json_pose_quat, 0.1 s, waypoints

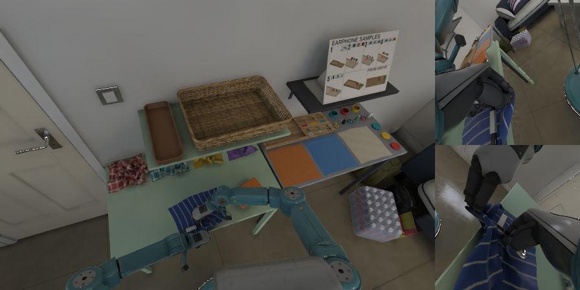R 458 26 21, 0 0 -100, 3 100 0, 0, tips 14 48 121, 21 53 125, 3 48 124. L 351 52 31, 1 -3 -100, -22 98 -3, 0, tips 14 -43 123, 20 -56 125, 3 -52 124. Base. Camera 156 110 1095, 53 -23 -81, -32 -95 6
{"right": {"position": [0.458, 0.026, 0.021], "rotation": [0.002, -0.016, -1.000, 0.000], "gripper": 0.000, "thumb": [0.014, 0.048, 0.121], "index": [0.021, 0.053, 0.125], "middle": [0.003, 0.048, 0.124]}, "left": {"position": [0.351, 0.052, 0.031], "rotation": [0.002, -0.109, 0.994, -0.017], "gripper": 0.000, "thumb": [0.014, -0.043, 0.123], "index": [0.020, -0.056, 0.125], "middle": [0.003, -0.052, 0.124]}, "base": [0.000, 0.000, 0.000]}

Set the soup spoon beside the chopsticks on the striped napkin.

{"right": {"position": [0.464, 0.026, 0.023], "rotation": [0.001, -0.017, -1.000, 0.002], "gripper": 0.001, "thumb": [0.018, 0.066, 0.112], "index": [0.019, 0.038, 0.117], "middle": [0.004, 0.043, 0.121]}, "left": {"rotation": [0.004, -0.112, 0.994, -0.017], "thumb": [0.018, -0.064, 0.114], "index": [0.020, -0.038, 0.117], "middle": [0.004, -0.046, 0.121]}, "base": [0.000, 0.000, 0.001]}
